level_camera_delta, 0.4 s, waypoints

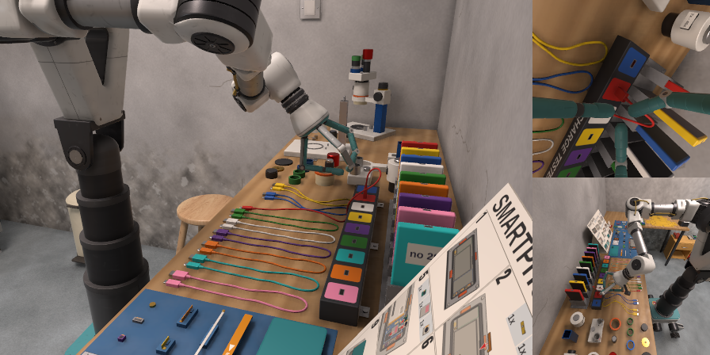R 196 326 844, 61 77 -18, 73 -64 -25, 18, tips 0 -15 167, 13 8 167, -13 8 167. Base. Camera 409, 0 36 93, 100 1 0

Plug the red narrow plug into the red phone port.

R442495504510498537490t500506496i494496497m507496497 B500500500
